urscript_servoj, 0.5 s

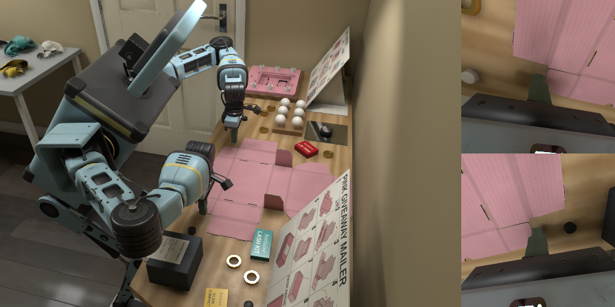R joints 134 47 -97 133 -87 88 -91, 393 -180 29, 0 -4 -100, -7 -100 4, 0. L joints 138 52 -102 129 -86 85 -108, 418 215 30, 0 3 -100, -6 -100 -3, 0. Torso joints 252. Base. Camera 627 -961 844, -15 79 -59, 98 19 0
servoj([2.3392, 0.8211, -1.6891, 2.3146, -1.5242, 1.5297, -1.5811]) # right
rq_move(255) # right
servoj([2.4150, 0.9111, -1.7795, 2.2476, -1.5036, 1.4883, -1.8834]) # left
rq_move(255) # left
set_torso([0.252])
set_base([0.000, 0.000, 0.0000])

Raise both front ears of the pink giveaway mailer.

servoj([2.3139, 0.7845, -1.7308, 2.3010, -1.5744, 1.4935, -1.5569]) # right
servoj([2.3717, 0.8750, -1.7974, 2.2411, -1.5514, 1.4580, -1.8506]) # left
rq_move(254) # left
